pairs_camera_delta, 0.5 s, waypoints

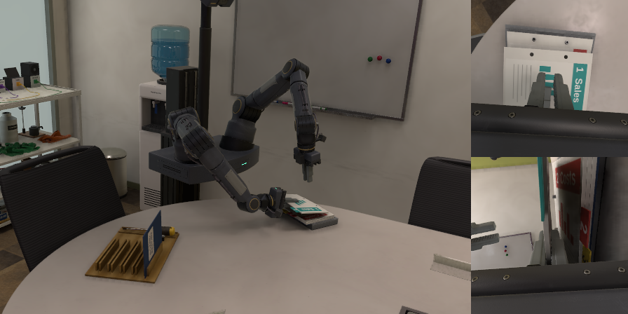R 234 180 1981, 83 5 55, -19 96 21, 5. L 287 84 1979, 10 92 39, 52 28 -80, 12. Base. Camera 836, 5 -95 -30

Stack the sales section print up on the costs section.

R: position x=+10 y=+0 z=+7 rotation rx=-0.1 ry=+0.0 rz=+0.1 grip=-5 | base forward=+1 left=+0 turn_left=+0.0
